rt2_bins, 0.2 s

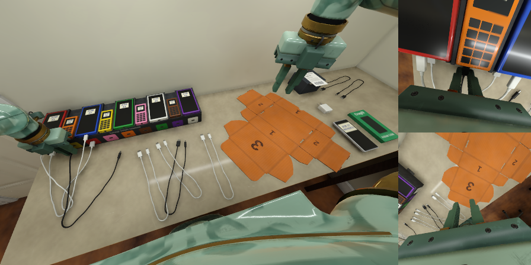R 408 -328 1032, 0 0 -100, -50 -87 0, 24. L 536 402 793, 3 0 -100, -1 -100 0, 15. Base. Camera 175 -20 1266, 54 -16 -83, -28 -96 0

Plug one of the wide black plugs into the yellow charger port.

0 128 128 128 128 128 128 199 134 128 128 128 128 128 237 128 128 128
